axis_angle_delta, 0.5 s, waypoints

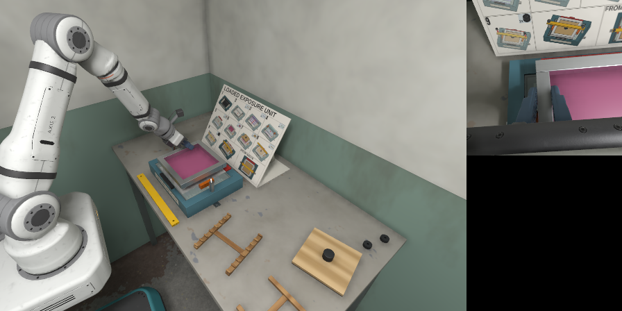R 569 275 106, 62 7 -78, 12 -99 0, 20. Base. Camera 273 -589 735, 40 68 -61, 86 -52 -1

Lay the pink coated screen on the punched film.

position: -0.1 -0.1 -2.6; rotation: -0.74 -0.67 0.00 0.7; gripper: 0.0
base: 0.0 0.0 0.0
